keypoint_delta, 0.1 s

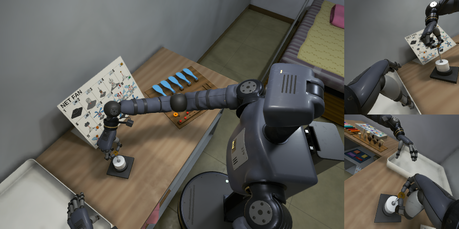R -218 926 408, 20 97 -14, -49 -3 -87, 9, tips 17 28 106, 18 60 108, 6 44 66, -10 42 58, -21 41 53. L -292 937 182, -10 82 56, 60 50 -62, 96, tips 15 12 123, 21 -106 124, 4 -106 125, -13 -107 122, -28 -104 102. Base. Camera 1088, 4 82 57, 100 -5 0

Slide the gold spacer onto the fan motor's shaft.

R500500500498500496502500504t500502499i501498498m500500501r500500500l500500500 L500500500
